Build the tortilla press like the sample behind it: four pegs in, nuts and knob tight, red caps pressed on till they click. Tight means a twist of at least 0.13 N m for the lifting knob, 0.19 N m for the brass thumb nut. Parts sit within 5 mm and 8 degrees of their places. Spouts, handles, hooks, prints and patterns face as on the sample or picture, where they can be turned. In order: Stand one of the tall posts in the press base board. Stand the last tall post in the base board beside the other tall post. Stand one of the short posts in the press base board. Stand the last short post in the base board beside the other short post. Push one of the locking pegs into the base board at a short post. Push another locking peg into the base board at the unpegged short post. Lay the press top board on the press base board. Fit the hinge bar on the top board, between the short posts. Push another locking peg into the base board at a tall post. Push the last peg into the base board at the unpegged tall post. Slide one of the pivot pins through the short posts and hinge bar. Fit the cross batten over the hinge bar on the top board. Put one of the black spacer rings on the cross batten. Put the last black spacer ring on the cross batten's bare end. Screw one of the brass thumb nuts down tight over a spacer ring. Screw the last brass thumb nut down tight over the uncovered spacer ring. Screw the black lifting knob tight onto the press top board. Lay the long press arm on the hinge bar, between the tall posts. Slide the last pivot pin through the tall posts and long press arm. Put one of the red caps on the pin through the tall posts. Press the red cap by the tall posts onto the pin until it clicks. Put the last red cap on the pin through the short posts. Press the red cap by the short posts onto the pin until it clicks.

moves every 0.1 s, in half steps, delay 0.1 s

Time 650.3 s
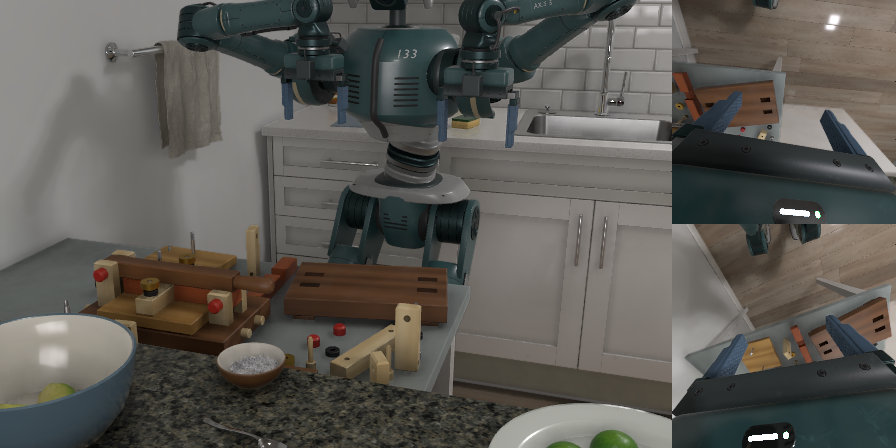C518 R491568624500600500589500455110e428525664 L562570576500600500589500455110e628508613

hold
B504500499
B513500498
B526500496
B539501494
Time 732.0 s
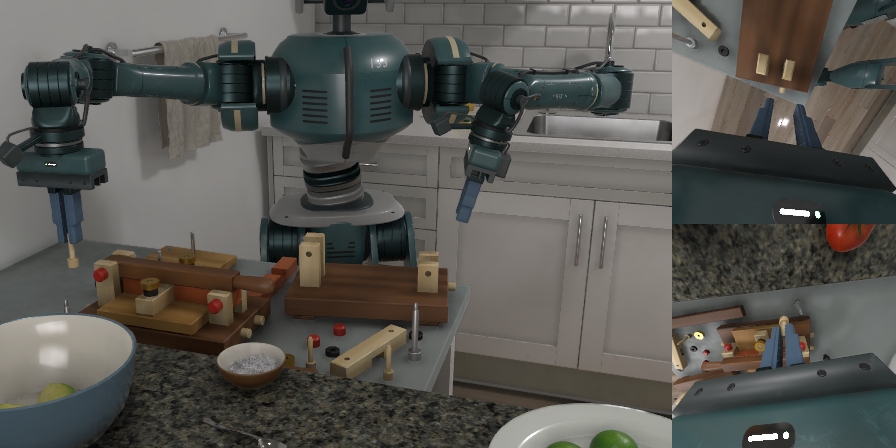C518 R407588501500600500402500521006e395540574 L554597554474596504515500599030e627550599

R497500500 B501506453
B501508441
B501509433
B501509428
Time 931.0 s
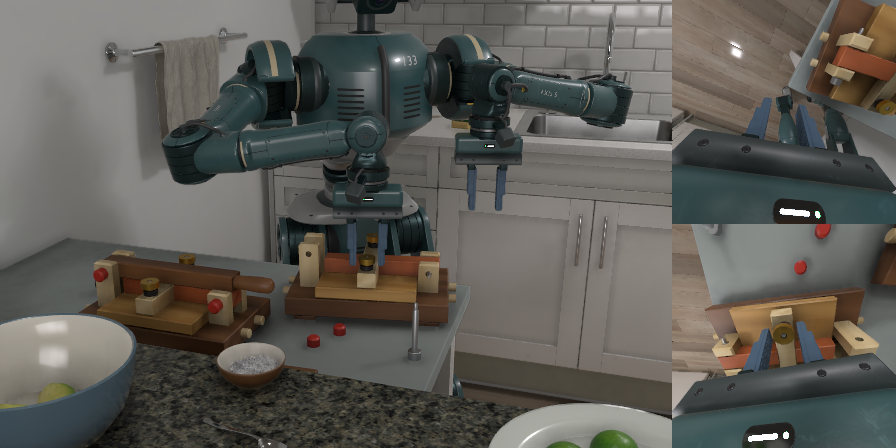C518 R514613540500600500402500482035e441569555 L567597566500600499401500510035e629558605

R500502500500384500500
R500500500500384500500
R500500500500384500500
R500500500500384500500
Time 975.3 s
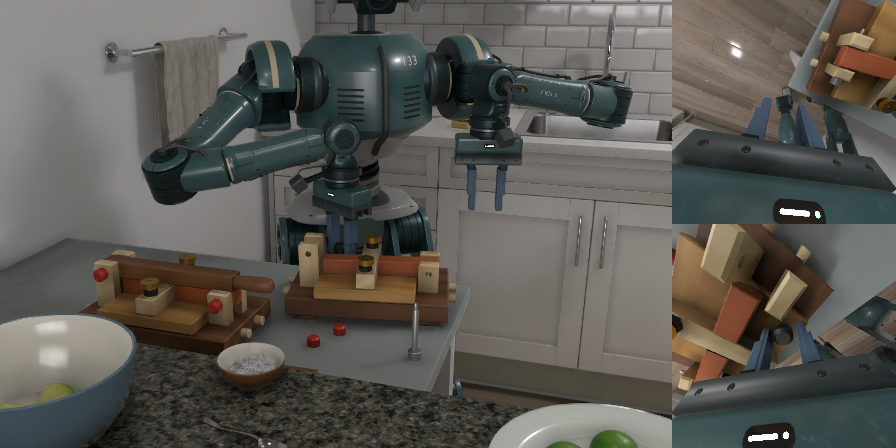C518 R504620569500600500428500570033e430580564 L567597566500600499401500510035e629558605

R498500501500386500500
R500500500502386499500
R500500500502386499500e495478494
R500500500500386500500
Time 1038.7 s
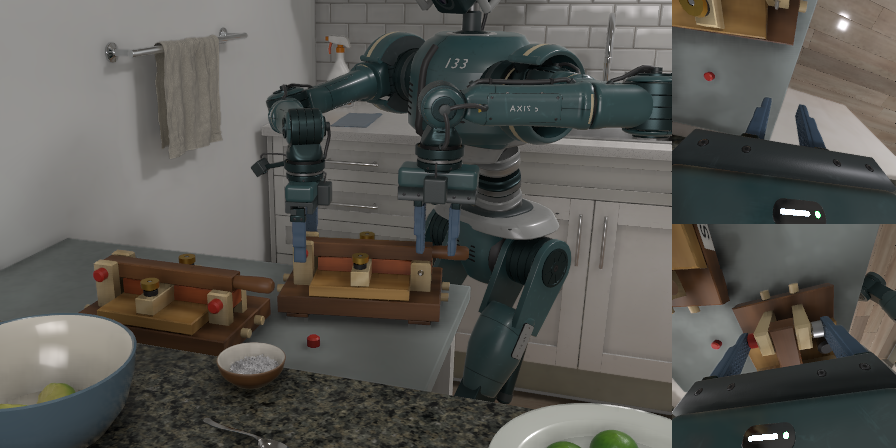C518 R488614559499600500515501599096e477565634 L538597511499600501597501475036e613544514

hold
hold
hold
R500500500500500500515
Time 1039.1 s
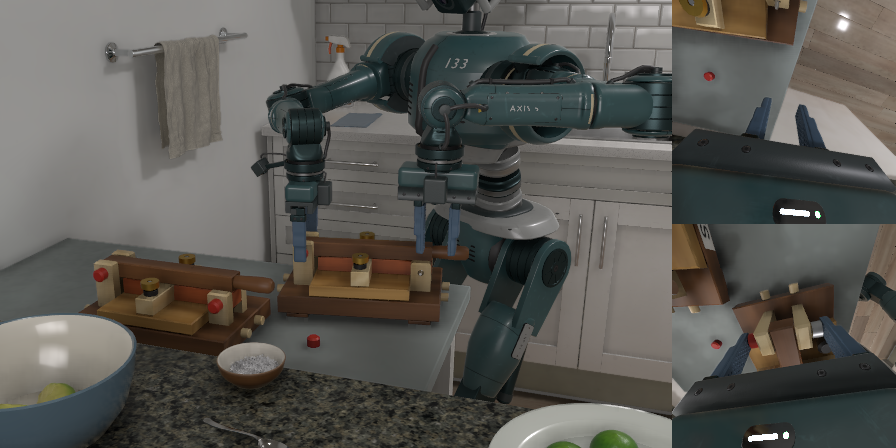C518 R488614559499600499515501599095e477565634 L538597511499600501597501475036e613544514

hold
hold
hold
hold
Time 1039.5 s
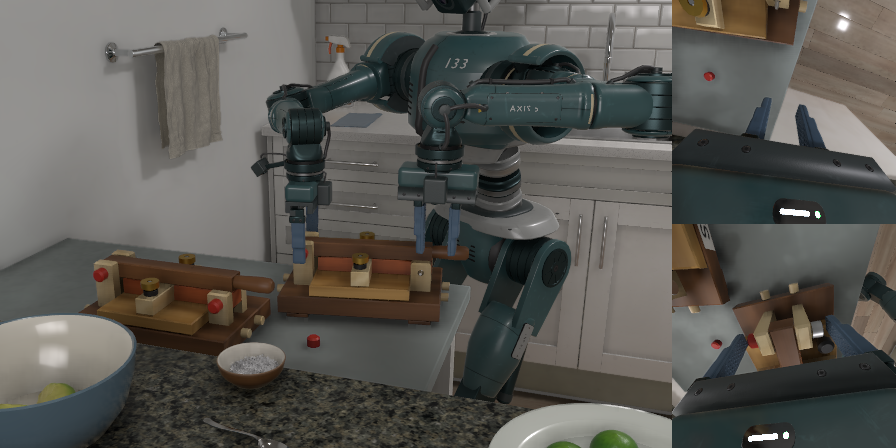C518 R488614559499600499515501599110e477565634 L538597511499600501597501475036e613544514

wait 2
R500494500 L489508499502514506506
R501490502 L479514496504530512500
R500486500 L468522495505546519500
R498482501 L461526495505556526500e503506500
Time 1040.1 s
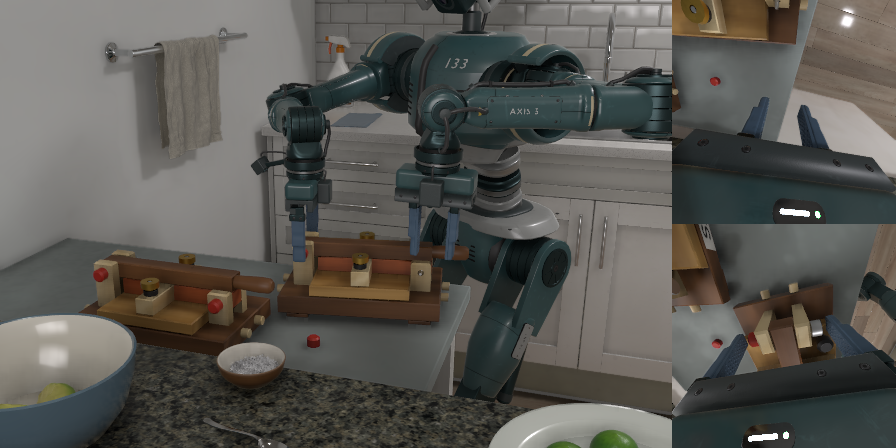C518 R488613559499600499515501599110e477564634 L536599511495600502594505465042e613545514

R500480500 L455530495504564530500
R500478500 L454530493500566533500
R500478500 L452532494497568535500
R500480500 L452532494494568538500
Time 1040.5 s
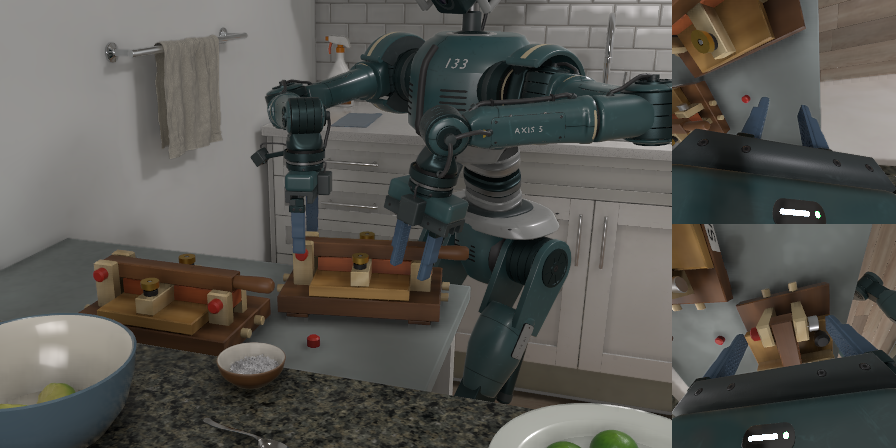C518 R488609559499600499515501599110e477562634 L527605510478597511567523429042e613547514

R500480500 L452532494490566539500
R500478500 L453530496487564541500
R500478500 L455530498484562541500
R500480500 L453530499481560543500e485516497
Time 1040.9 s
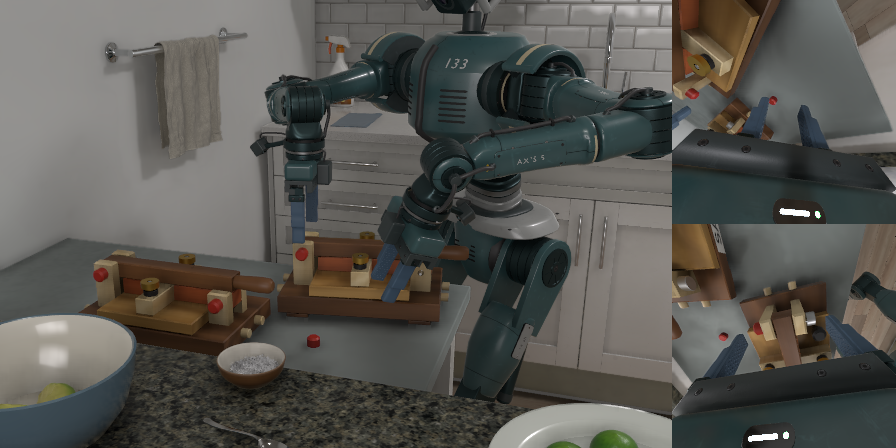C518 R488604559499600499515501599110e477560633 L516611509459589520519530406042e611552514

R500480500 L453532499478558546500e483522498
R500478500 L453532499475554545500
R502482499 L456534502477546539500
R502486499 L455534505481534530500
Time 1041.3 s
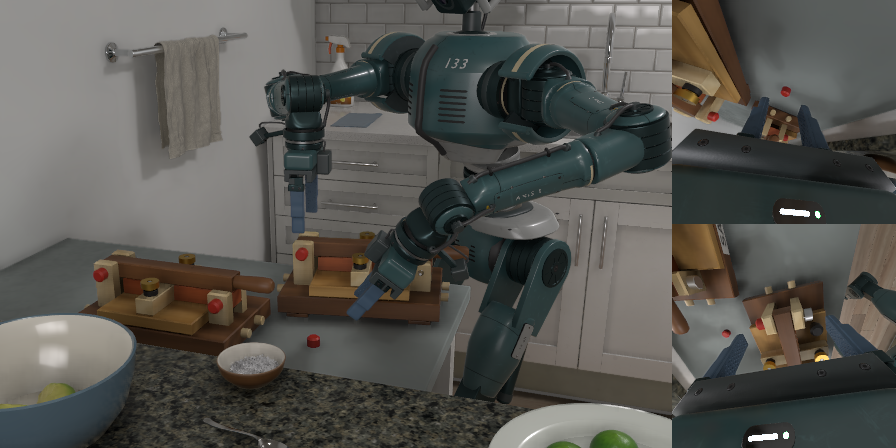C518 R488600559499600499515501599110e477558633 L507618509442577528471513405042e608557513

R500490500 L465530507488518517500
R498492501 L477522506495508507500
L488510504
L496506501
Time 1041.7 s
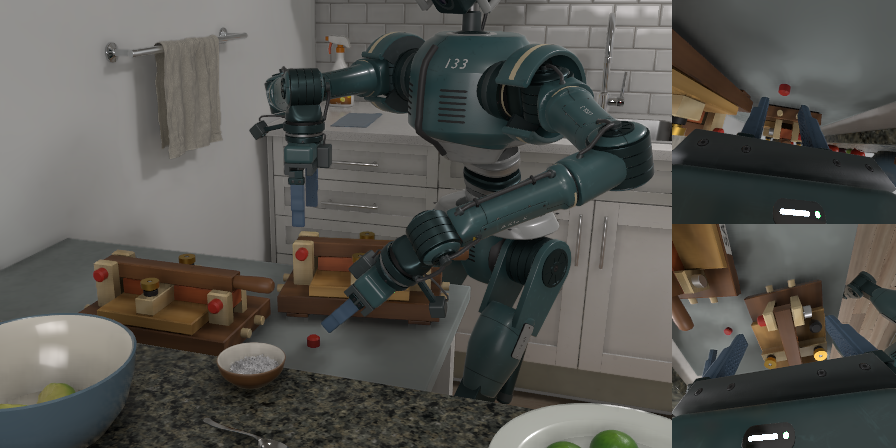C518 R488597559499600499515501599110e477556633 L499624510437571531455499411042e602562513

L500502500
L500500500
hold
hold
L494508505
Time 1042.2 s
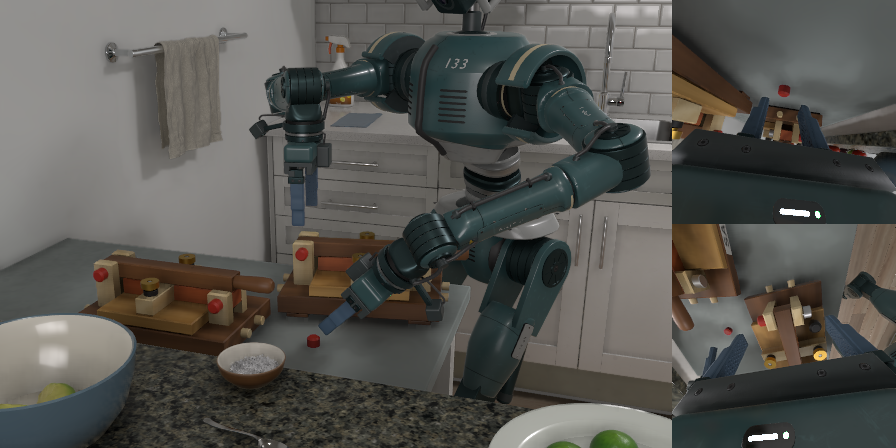C518 R488597559499600499515501599110e477556633 L498625510437571531455499411042e602563513

L486516508501500502500
L479524512
L474526513
L476526514
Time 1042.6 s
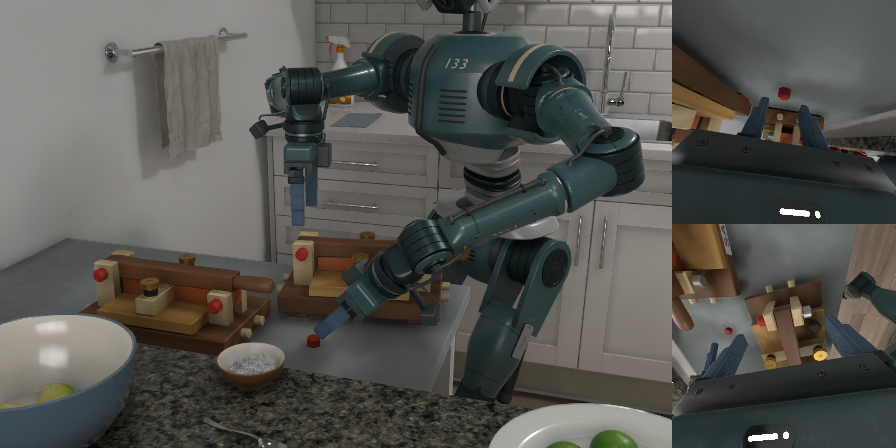C518 R488597559499600499515501599110e477556633 L496628511436570532455500411042e599565513

L480524510
L485518507
L487512506
L492508503
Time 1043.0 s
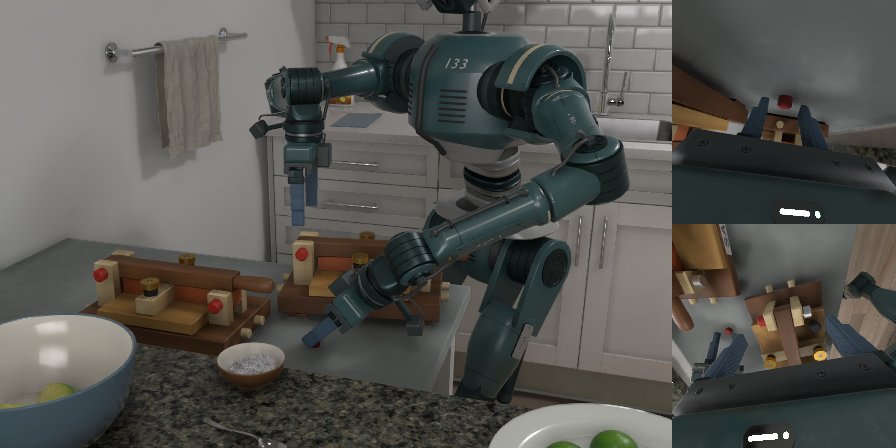C518 R488597559499600499515501599110e477556633 L491633514436570532455500411042e594568514

L497504502
hold
L500500500500498500460
hold
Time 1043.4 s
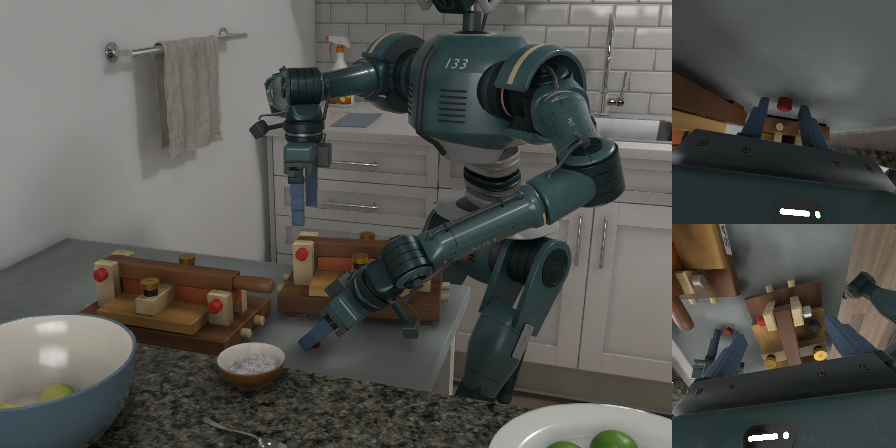C518 R488597559499600499515501599110e477556633 L490634514436570532455500411042e593568514

L500500500
hold
hold
hold
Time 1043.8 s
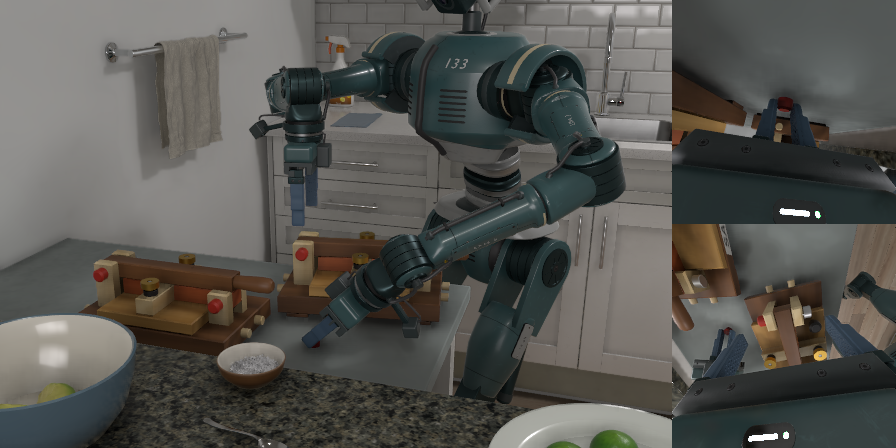C518 R488597559499600499515501599110e477556633 L490634514436570531456500410020e593568514

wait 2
R514496502497488500460 L501474502e505480496
R527494505496474501460 L504448502503498498500
R542494508494462502460 L521438507520488487500
R553498509492454503460 L540446515539476472500
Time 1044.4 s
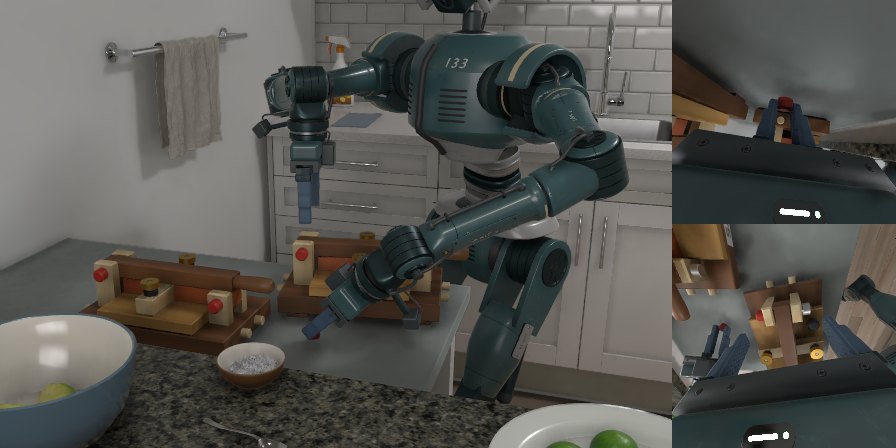C518 R491596560499600497503503600094e476556634 L491627515437570532457502410020e596563513

R561498510492448503460 L548460516549468462500
R563498512492444503460 L549472517552464456500
R563500512492444506467 L550482519551462452500e512476499
R566500512492444506500 L550484519549462449500e503476498
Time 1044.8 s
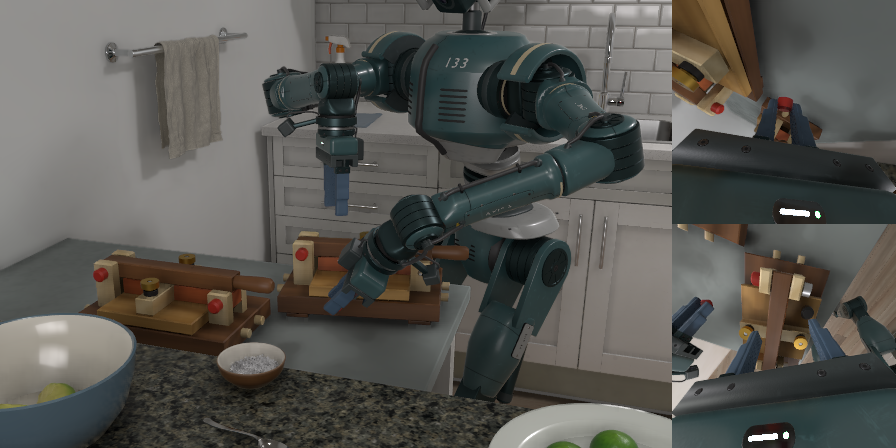C518 R504596562498600491465508593058e476557635 L501619518448574544486543411020e600557512

R567500511492444506500 L550486519547462447500
R566502512493444508500 L552488518543462445500
R564504510493444511500 L552490518539462443500
R564504510493444511500 L553492519537462440500
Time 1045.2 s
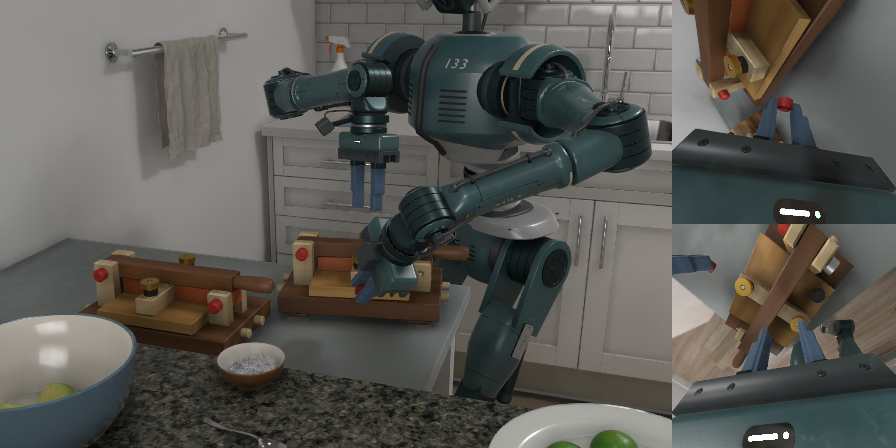C518 R516596564497599485434509574038e476557634 L511617522461574555525565428020e601555512

R563510509493446511500 L552492520534462437500e502484499
R563516509491446512500 L552494520532462437500e502484499
R562526507491446512500 L550496522528462435500e500490500
R558536505494450512500 L553502525523464436500e504494502
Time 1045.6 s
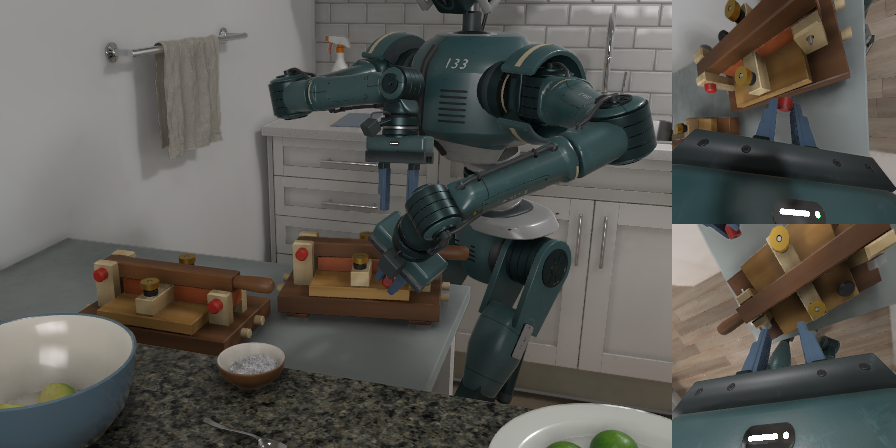C518 R530598566496598479409505541038e479557631 L522615526478573565569558458020e602552512

R544546501496466508500 L549510527519470444500e507496499
R530548496498480504500 L545516528514478456500e512500499
R515540496 L530520525507488474500e510502500
R505526496498498501500 L516518520501496489500
